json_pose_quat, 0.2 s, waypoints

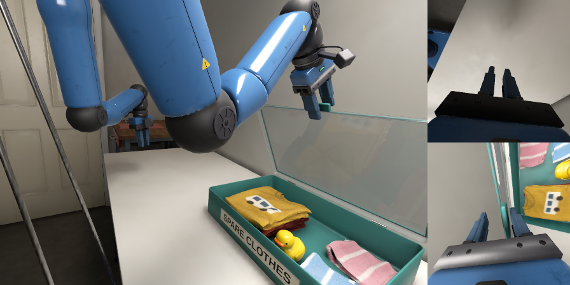R 629 -112 1157, 60 -1 -80, -80 1 -60, 49. L 311 504 942, 9 0 -100, 87 49 8, 20. Base. Camera 124 -422 1169, 51 83 -22, 86 -51 6
{"right": {"position": [0.629, -0.112, 1.157], "rotation": [0.221, -0.668, 0.674, -0.225], "gripper": 0.049}, "left": {"position": [0.311, 0.504, 0.942], "rotation": [0.039, 0.503, 0.863, 0.022], "gripper": 0.020}, "base": [0.000, 0.000, 0.000]}

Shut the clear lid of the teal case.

{"right": {"position": [0.610, -0.112, 1.147], "rotation": [0.227, -0.669, 0.671, -0.224], "gripper": 0.048}}
